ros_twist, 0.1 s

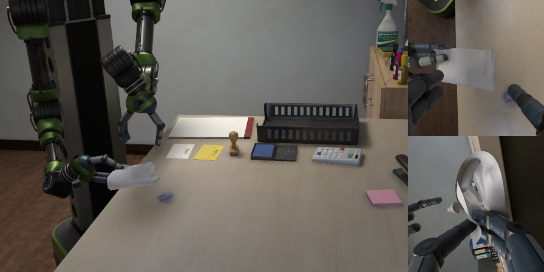R 517 -144 27, 70 72 0, -12 12 -98, 0, tips 0 -7 146, 12 3 147, -12 4 147. L 590 -89 139, -6 -7 -100, 74 67 -9, 83, tips 0 51 146, 12 -49 147, -12 -49 147. Camera 1964 -700 714, -80 48 -36, 53 84 -6

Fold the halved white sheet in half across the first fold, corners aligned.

right_twist: {linear: {x: 0.000, y: 0.000, z: 0.000}, angular: {x: 0.00, y: 0.00, z: 0.00}}
right_gripper: {position: 0.000}
right_thumb: {thumb_x: 0.000, thumb_y: 0.000, thumb_z: 0.000}
right_index: {index_x: 0.000, index_y: 0.000, index_z: 0.000}
right_middle: {middle_x: 0.000, middle_y: 0.000, middle_z: 0.000}
left_twist: {linear: {x: 0.020, y: 0.022, z: -0.078}, angular: {x: -0.29, y: 0.25, z: 0.51}}
left_gripper: {position: 0.086}
left_thumb: {thumb_x: 0.000, thumb_y: 0.000, thumb_z: 0.000}
left_index: {index_x: 0.000, index_y: 0.000, index_z: 0.000}
left_middle: {middle_x: 0.000, middle_y: 0.000, middle_z: 0.000}
